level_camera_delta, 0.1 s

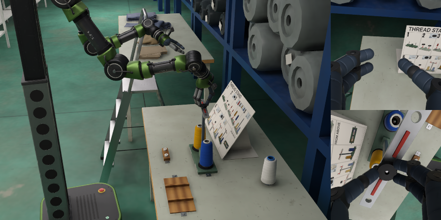R 169 749 1598, -1 100 0, -82 -1 -57, 20, tips 0 -19 144, 12 19 146, -12 17 146. L 81 638 2100, 82 57 4, 6 0 -100, 36, tips 0 27 146, 12 -26 146, -12 -26 147. Base. Camera 1802, -1 44 90, 100 2 0

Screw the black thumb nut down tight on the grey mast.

R500499501500550499485t500514495i500488495m500490497 L500500500500500500501t500500500i500500500m500500500 B500500500
